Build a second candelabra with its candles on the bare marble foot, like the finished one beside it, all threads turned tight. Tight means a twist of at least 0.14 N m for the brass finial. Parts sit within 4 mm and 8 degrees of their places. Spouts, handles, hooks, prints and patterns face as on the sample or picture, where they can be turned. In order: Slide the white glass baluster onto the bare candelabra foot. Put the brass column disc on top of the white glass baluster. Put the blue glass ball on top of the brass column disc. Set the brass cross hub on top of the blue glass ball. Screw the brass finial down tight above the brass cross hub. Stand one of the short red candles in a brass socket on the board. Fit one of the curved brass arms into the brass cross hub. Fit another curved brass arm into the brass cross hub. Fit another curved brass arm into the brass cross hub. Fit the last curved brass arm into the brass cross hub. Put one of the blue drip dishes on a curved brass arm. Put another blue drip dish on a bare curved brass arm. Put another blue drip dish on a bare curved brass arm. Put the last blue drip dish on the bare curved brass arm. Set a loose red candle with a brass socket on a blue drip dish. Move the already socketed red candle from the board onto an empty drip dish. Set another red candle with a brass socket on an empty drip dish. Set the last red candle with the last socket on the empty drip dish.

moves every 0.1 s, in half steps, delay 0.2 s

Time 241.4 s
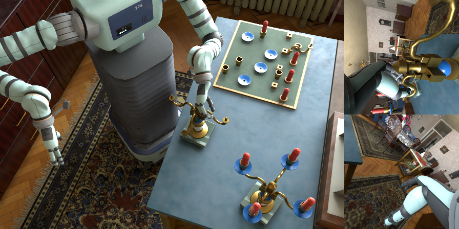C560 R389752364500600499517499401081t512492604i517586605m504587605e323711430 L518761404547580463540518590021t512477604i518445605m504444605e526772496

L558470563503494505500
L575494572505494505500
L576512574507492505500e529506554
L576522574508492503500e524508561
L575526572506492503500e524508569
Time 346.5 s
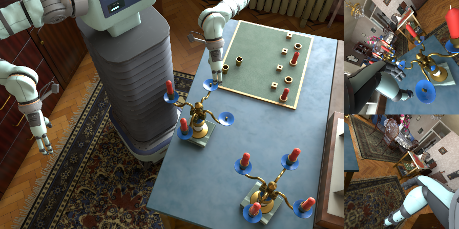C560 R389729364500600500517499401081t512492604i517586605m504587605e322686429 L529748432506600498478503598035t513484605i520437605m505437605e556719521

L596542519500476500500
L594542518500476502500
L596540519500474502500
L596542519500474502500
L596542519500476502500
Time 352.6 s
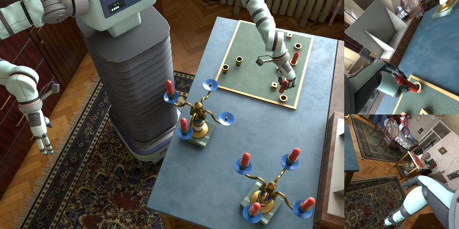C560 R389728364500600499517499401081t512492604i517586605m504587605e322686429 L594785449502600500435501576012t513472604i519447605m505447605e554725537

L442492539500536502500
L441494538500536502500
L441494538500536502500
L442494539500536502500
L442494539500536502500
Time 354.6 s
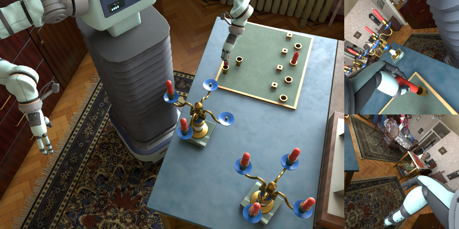C560 R389728365500600499517499401081t512492604i517586605m504587605e323686429 L541782483500600500542500591012t513472604i519447605m505447605e554705567

hold
L501516506495502505500
L504530511490500508500
L505528509491498507500
L501522504
L500520500500500500500
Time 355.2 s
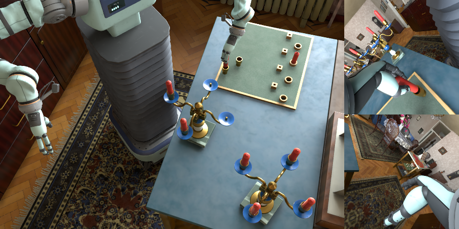C560 R389728364500600499517499401081t512492604i517586605m504587605e323686429 L542786484496600495542506590012t513472604i519447605m505447605e552708569

L500522500
L500524502
L500524502t502473488m500514494
L500524502
L500524502
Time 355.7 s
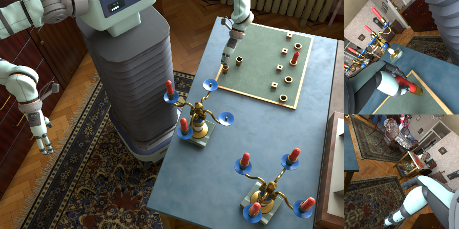C560 R389728364500600499517499401081t512492604i517586605m504587605e323686429 L542791484496600495542507590012t513472604i519447605m505447605e551712568

L499520504
Lt504472487i499514495
L501520504
hold
L501518504
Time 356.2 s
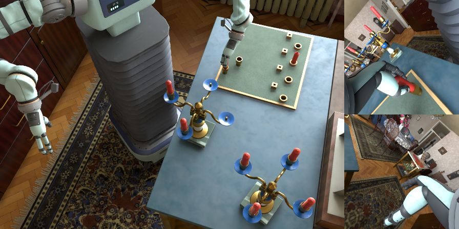C560 R389728365500600499517499401081t512492604i517586605m504587605e323686429 L541792484496600494542507591012t513471604i521447605m505447605e550714568

L499504504
L499488504
L502462500
L501436496
L497420483
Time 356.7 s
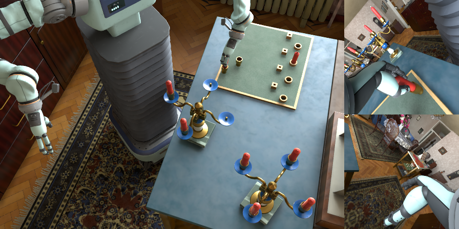C560 R389728364500600499517499401081t512492604i517586605m504587605e323686429 L542788484496600495542506591012t513471604i521447605m506447605e551710569

L494412466500498500500
L493416448500496500500
L493426434500494502500
L493436424500494502500
L492444417500494502500
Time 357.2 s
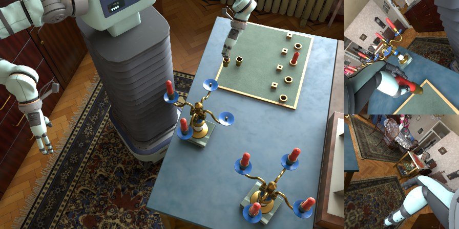C560 R389728365500600499517499401081t512492604i517586605m504587605e323686429 L541765473496600495539506592012t513471604i521447605m506447605e556699564

L491452411500494502500
L490456409500494502500
L490460409500492502500
L490462409498492502500
L490462407498492502500
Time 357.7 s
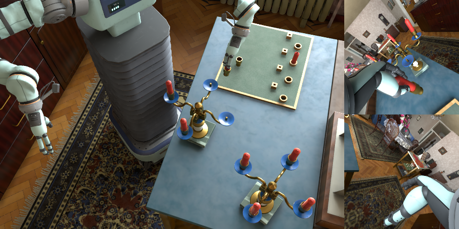C560 R389728364500600499517499401081t512492604i517586605m504587605e323686429 L538752448495600496534506594012t513471604i521447605m506447605e561704543

L490462407498494500500
L490462409498494500500
L490464409498492502500
L490464407498492502500
L490468409500492502500
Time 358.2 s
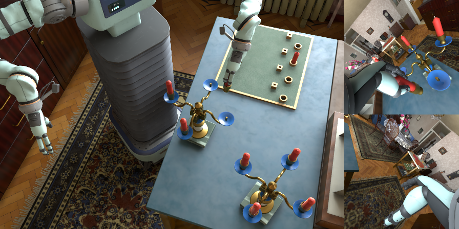C560 R389728364500600499517499401081t512492604i517586605m504587605e322686429 L535741422494600495527507596012t513471604i521447605m506447605e560705517

L491472411498492500500
L492480417498494500500
L494494440498496502500
L498508467498496500500
L500510488
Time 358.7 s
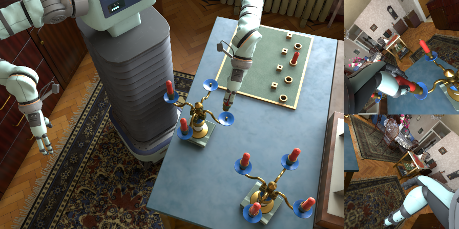C560 R389729364500600500517500401081t512492604i517586605m504587605e322686429 L533735399492600495522506597012t513471604i521447605m506447605e553702495

hold
hold
hold
hold
hold
